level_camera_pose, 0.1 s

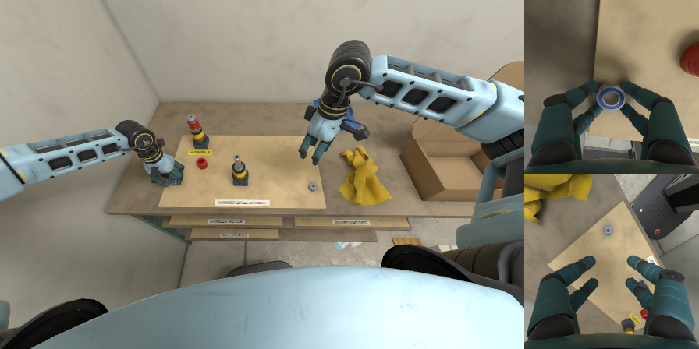R 147 380 312, 0 100 0, -60 0 -80, 41, tips 18 -29 130, 19 29 131, -19 28 131, -19 -28 131. L -328 553 324, 0 100 0, 99 0 15, 30, tips 18 20 131, 19 -26 132, -19 -21 131, -19 21 131. Base. Camera 587, 0 85 53, 100 0 0
R537595328500600500440500420041t500500500i500500500m500500500r500500500 L418638331500600500599500515030t500500500i500500500m500500500r500500500 B500500500

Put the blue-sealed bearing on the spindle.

L418639331500600500599500515022t500500498i500508497m500503498r500496498
